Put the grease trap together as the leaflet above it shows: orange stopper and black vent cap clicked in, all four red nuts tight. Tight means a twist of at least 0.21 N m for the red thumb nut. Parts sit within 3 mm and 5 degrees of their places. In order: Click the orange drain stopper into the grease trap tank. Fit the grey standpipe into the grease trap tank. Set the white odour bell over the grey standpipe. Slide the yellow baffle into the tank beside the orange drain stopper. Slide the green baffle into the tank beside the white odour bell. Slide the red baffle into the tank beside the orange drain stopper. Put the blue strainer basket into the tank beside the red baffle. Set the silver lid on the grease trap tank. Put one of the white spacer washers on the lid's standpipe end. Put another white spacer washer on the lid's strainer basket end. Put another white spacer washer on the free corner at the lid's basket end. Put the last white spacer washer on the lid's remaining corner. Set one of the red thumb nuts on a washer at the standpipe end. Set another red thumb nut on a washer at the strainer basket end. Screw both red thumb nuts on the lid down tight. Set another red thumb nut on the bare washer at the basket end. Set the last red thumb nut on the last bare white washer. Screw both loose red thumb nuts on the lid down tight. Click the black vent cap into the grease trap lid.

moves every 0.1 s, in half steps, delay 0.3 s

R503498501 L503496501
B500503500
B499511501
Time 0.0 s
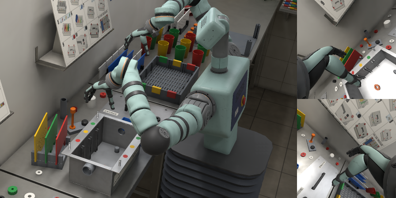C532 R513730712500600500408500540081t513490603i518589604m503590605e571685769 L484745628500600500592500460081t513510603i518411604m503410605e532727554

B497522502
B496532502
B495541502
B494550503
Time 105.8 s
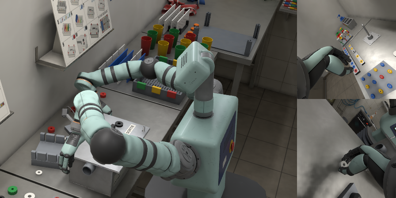C532 R485811693500600499590500456019t513522605i521553606m505554605e531744702 L466752544500600500533501595015t512474604i520447605m505447605e498693499

Rt501514496i499493498m500494498
hold
R502498499
Rt501509498i499495499m500496499
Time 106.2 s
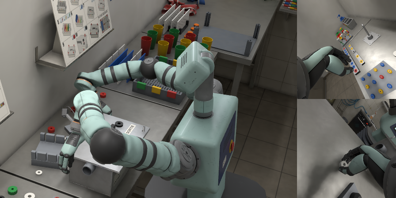C532 R485812693500600499590500456017t513524604i520553605m505554605e531744702 L466752545500600499533501595015t512474604i520447605m505447605e498693499

hold
Rm500495498
R504496500t501512497i499494498m500494498
R506478499500502500500t501513496i498493497
R511454494500508500500t501509498i499495499m500496499
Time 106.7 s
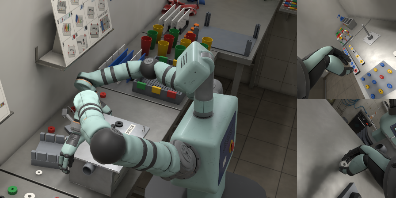C532 R485812693500600499590500456017t513524604i520552606m505554605e531744701 L466752545500600499533501595015t512474604i520447605m505447605e498693499

R526434482500528500500i499496499
R542422469500548500500t501510497m500495498
R544416459500560500500t501511497i499494498
R535412450498566501500t502513497i499493498m500494498
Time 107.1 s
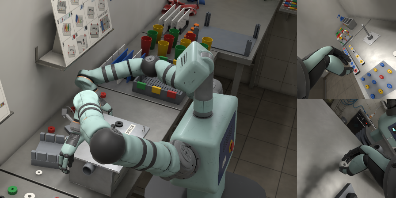C532 R486805692500600500587500451017t513524604i520552606m505554605e535739706 L466752545500600499533501595015t512474604i520447605m505447605e498693499

R517406439497566499500t502513496m500493497
R499402430497564499500
R480402427497558499500
R465406426497552499500
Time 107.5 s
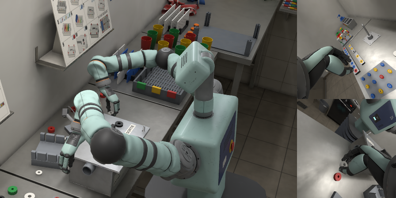C532 R494787682499600501557501418016t513524604i520552605m505554605e550736716 L466752545500600499533501595015t512474604i520447605m505447605e498693499

R455424427497540499500
R449450434498530501500
R461484453498518501500
R480510474498508501500
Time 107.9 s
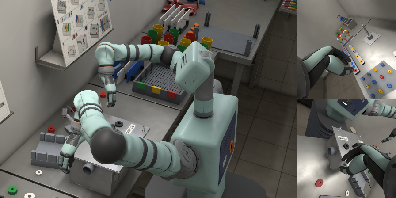C532 R489766667499600501519501402016t513524604i521552605m505554605e547733714 L466752545500600499533501595015t512474604i520447605m505447605e498693499

R492514489t501510497i499495498m500495498
R498506496t500508498i499496499
hold
R502498499m500496499
